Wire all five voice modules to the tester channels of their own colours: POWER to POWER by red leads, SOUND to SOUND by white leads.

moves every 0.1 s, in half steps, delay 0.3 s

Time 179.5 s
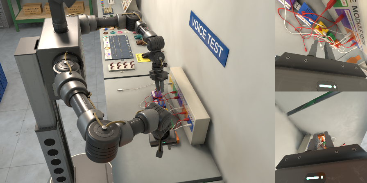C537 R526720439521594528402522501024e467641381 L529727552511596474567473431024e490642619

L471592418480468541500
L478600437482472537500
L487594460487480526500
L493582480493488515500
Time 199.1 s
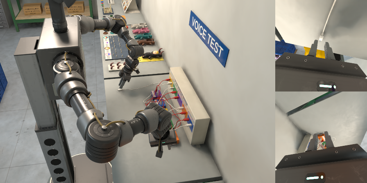C537 R526720439521594528402522501024e467641381 L465761615460591491521500402024e462662659

L498518501
L500506500
hold
L502496499
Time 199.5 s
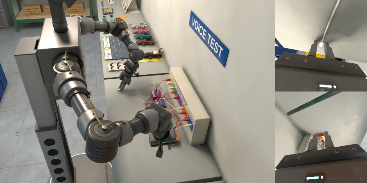C537 R526720439521594528402522500024e467641381 L465768615460591492519500402024e462666657

L509466491
L521432481502494499500
L538408461510468493500e524434500
L554404442519438489500e528428495
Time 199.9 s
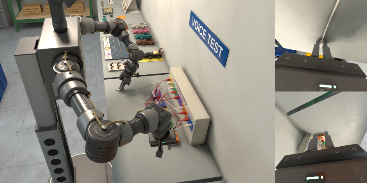C537 R526720439521594528402522501024e467641381 L465768615460591492519500402012e463667656

L570412426522414487500e530440486
L579426417521404485500
L584440414517400486500
L587450412512400486500
